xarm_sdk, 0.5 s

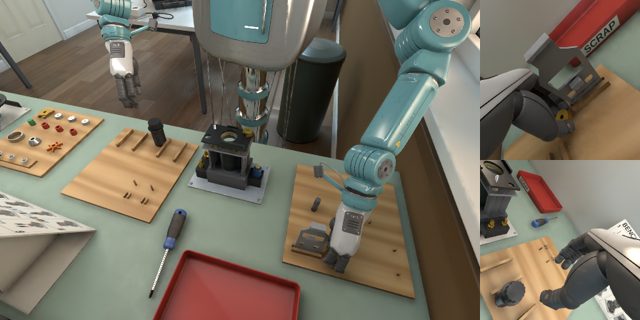R 434 -144 203, 0 1 -100, 82 58 1, 50, tips 15 14 124, 21 80 126, 4 79 125. L 501 457 27, 0 0 -100, -97 -23 0, 17, tips 15 -31 124, 21 -62 125, 4 -64 125. Base. Camera 785 376 567, -59 -33 -74, -49 87 1
right.set_servo_cartesian([434.3, -143.6, 202.7, 179.7, -0.2, 125.3])
right.set_gripper_position(443)
right.move_thumb(15.1, 14.4, 124.3)
right.move_index(21.0, 79.6, 125.5)
right.move_middle(4.3, 79.3, 125.0)
left.set_servo_cartesian([501.5, 456.9, 27.1, 180.0, 0.1, -76.9])
left.set_gripper_position(151)
left.move_thumb(15.2, -30.9, 124.1)
left.move_index(21.3, -62.4, 125.1)
left.move_middle(3.6, -63.6, 125.4)
base.move(0.0, 0.0, 0.0)

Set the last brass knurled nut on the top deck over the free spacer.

right.set_servo_cartesian([434.2, -143.7, 203.0, 179.7, -0.2, 125.3])
right.set_gripper_position(447)
right.move_thumb(15.1, 14.0, 124.3)
right.move_index(21.0, 79.5, 125.1)
right.move_middle(3.8, 79.3, 125.1)
left.set_servo_cartesian([502.0, 457.5, 42.4, 180.0, 0.1, -76.9])
left.set_gripper_position(20)
left.move_thumb(15.2, -35.2, 123.0)
left.move_index(21.3, -59.1, 124.8)
left.move_middle(3.8, -60.0, 124.3)
